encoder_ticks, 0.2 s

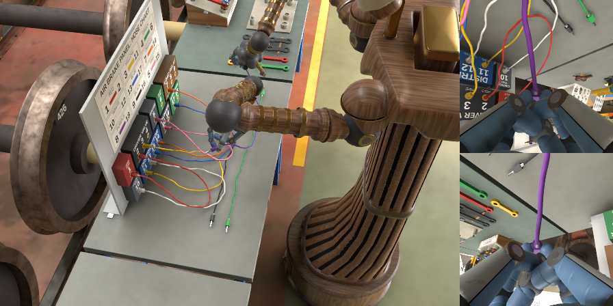R joints 56 109 -114 132 59 -82 80, 608 -372 256, 38 -44 -81, 93 15 35, 0, tips 0 28 134, -29 2 101, 4 16 175, -15 -4 174. L joints 22 107 -115 125 71 -96 104, 597 150 257, 41 50 -76, -91 10 -41, 0, tips 0 -28 134, -29 -2 101, 4 -16 175, -15 4 174. Torso joints 440. Base. Camera 221 1337 1705, 17 -62 -77, -98 -22 -4
2682,3290,750,3555,2718,1117,2954,0,0,28,134,-29,2,101,4,16,175,-15,-4,174,2301,3262,741,3475,2858,951,3235,0,0,-28,134,-29,-2,101,4,-16,175,-15,4,174,440,0,0,2048

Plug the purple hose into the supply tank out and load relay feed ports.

2684,3293,754,3552,2716,1140,2921,0,0,35,122,-25,0,114,-3,4,167,-3,5,166,2290,3257,758,3468,2816,988,3156,0,0,-34,121,-25,0,113,-4,-4,167,-3,-3,166,440,0,0,2048
